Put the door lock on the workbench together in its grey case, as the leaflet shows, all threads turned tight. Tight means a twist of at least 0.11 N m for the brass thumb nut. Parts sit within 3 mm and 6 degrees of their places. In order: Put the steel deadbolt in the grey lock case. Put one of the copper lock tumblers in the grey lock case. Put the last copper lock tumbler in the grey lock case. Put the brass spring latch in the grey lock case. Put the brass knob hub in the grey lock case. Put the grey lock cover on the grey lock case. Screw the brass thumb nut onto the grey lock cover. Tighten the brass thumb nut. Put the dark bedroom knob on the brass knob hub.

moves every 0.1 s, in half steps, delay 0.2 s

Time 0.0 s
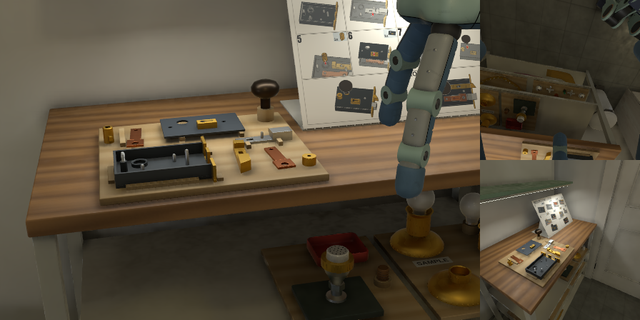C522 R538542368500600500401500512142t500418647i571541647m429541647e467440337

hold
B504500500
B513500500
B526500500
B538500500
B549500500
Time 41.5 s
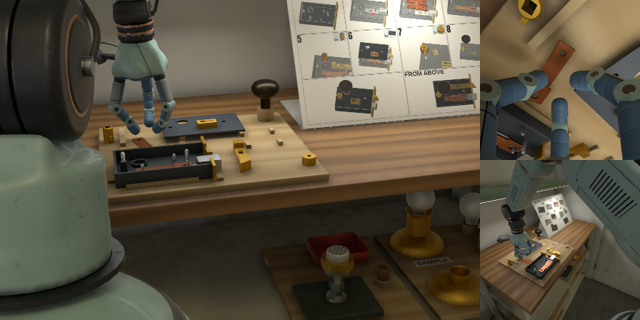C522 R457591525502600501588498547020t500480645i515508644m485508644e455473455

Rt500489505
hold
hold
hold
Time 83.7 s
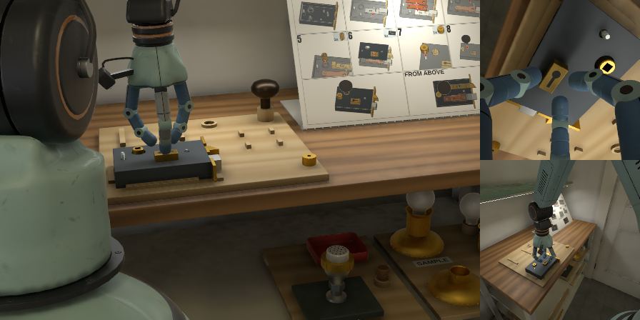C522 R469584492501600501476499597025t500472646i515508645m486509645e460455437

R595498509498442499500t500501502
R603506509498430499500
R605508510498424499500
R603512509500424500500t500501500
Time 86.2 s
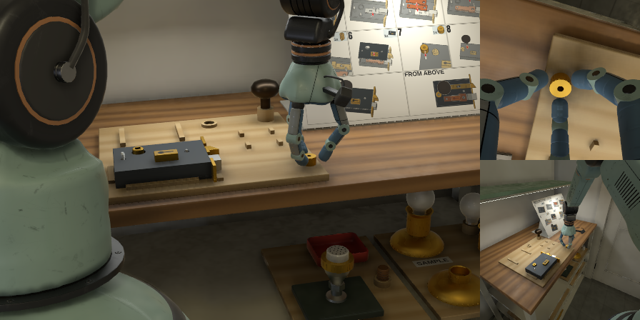C522 R525595498500600500400500508028t500478647i519511646m481511647e490473446

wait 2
Rt500505500i496498500m504498500
hold
Rt500505500i496498500m504498500
Rt500505500i496497500m504497500
Rt500505500i496497500m505497500
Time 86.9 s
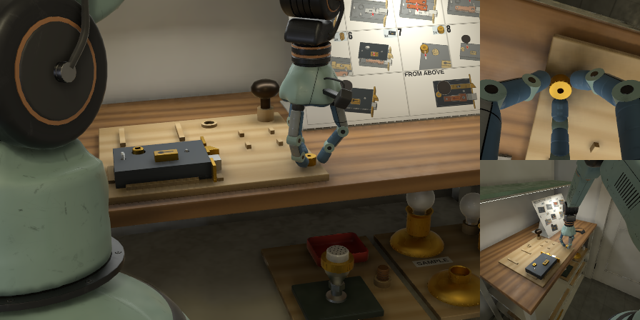C522 R525595498500600500400500508021t500482647i516509646m484509647e490473446

Rt500502499i498498499m503498499
Rt500506496i492495495m508495495
Rt500511494i487492492m514492492
Rt500513493i485492491m515492491
Rt500512494
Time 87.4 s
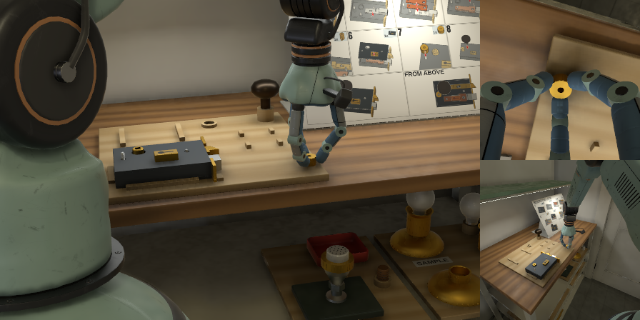C522 R525595498500600500400500508017t500484647i515508647m485508647e490473446

hold
Rt500511495
hold
R498492499501498498500
R496476499
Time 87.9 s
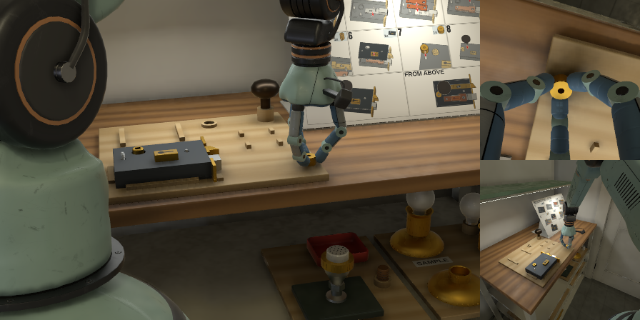C522 R525595498500600500400500508015t500485646i514508646m486508646e490473446

R482464499500492500500
R459460497500482500500
R433462494500468500500
R413464493499456502500
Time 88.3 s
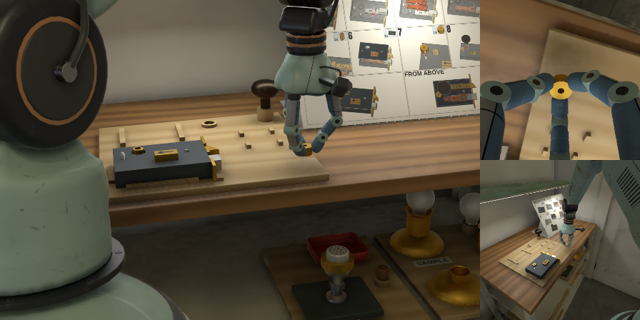C522 R522590498500600500400500503015t500485646i514508646m486508646e488470444

R398466493498446501500
R390468493498440499500
R384472492499434502500
R384476492499430502500
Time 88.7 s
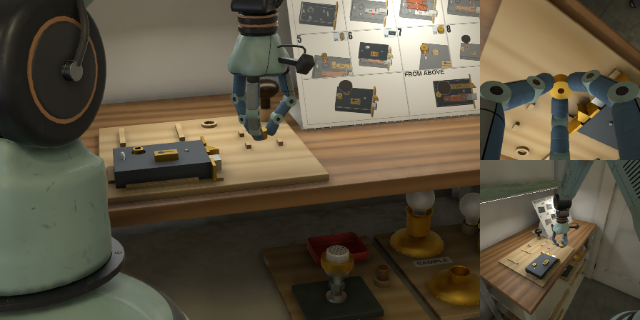C522 R499581496501600500407501463015t500485646i514508646m486508646e474459439

R382480491499428502500
R384484492499432502500
R388490493499438502500
R396496493498446501500
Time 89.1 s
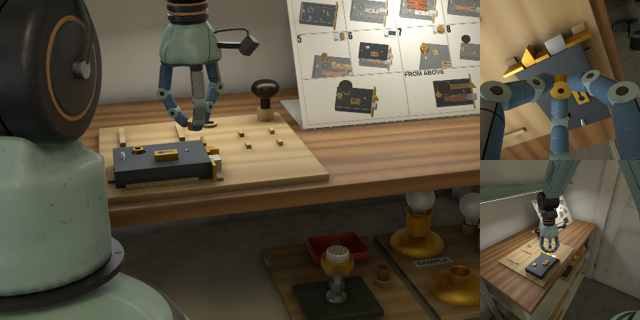C522 R477577494500600500433500425015t500485646i514508646m486508646e465454435

R409504492499456502500
R425516494499466502500
R447526496499476502500
R471532499499486502500i486491492m515494492
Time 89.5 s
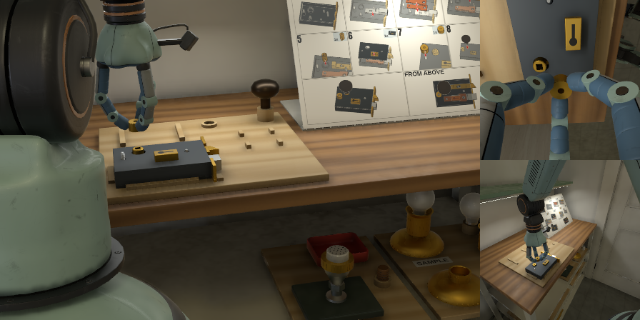C522 R456577492500600500466500406015t500485646i514508646m486508646e456451433

R488526499499492502500
R496514499
hold
hold
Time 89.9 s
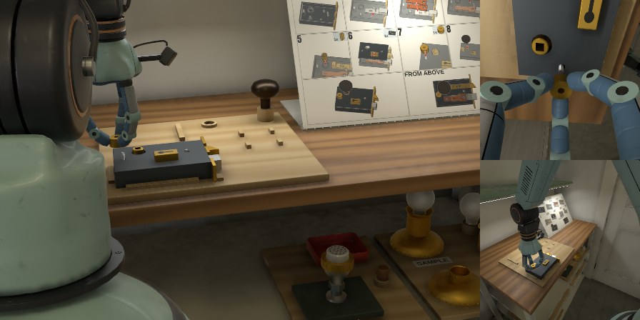C522 R450583492500600499476499403015t500485646i514508646m486508646e453454436

hold
R506504502
R512510503501500498500
R510512503
R504512501
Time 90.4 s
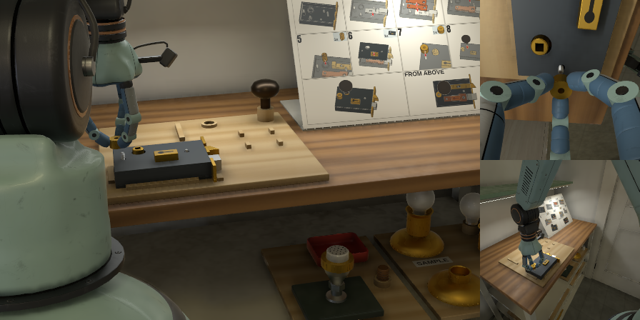C522 R450584492500600499476499403015t500485646i514508646m487508646e453454437

R502508501
R500506500
R500506500
R500506500
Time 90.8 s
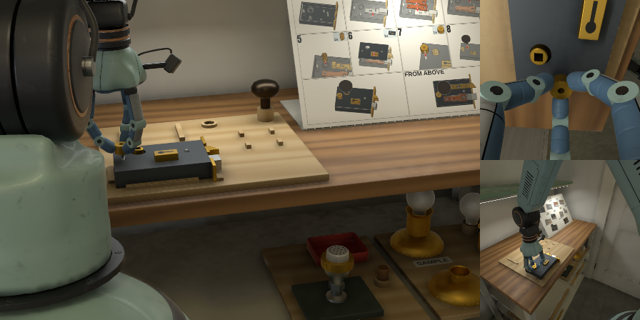C522 R452586492500600499476500403015t500485646i514508646m487508646e454455439

hold
Ri485492491m514493492
hold
hold
